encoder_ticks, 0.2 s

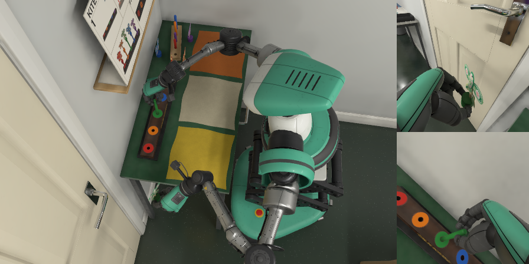R joints 85 37 -60 103 50 -86 46, 605 -98 896, -1 -1 -100, 99 15 -1, 8, tips 15 34 125, 23 58 125, 7 55 126, -10 40 66, -21 39 60. L joints 92 84 -83 139 34 -84 141, 516 304 883, 58 -22 -78, -37 -93 -1, 11, tips 14 -29 124, 15 -64 125, 6 -45 62, -10 -43 56, -22 -42 51. Torso joints 147. Base. Camera 278 706 2293, 8 -44 -89, -99 -14 -2
3018,2472,1367,3216,2621,1068,2576,8,15,34,125,23,58,125,7,55,126,-10,40,66,-21,39,60,3100,2998,1105,3630,2429,1088,3651,11,14,-29,124,15,-64,125,6,-45,62,-10,-43,56,-22,-42,51,147,0,0,2048

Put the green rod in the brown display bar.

3018,2472,1367,3216,2621,1068,2577,7,15,33,124,23,53,125,7,55,125,-10,40,66,-21,39,59,3099,2999,1104,3630,2429,1088,3651,0,15,-41,121,17,-52,122,6,-45,62,-10,-43,55,-22,-42,50,147,0,0,2048
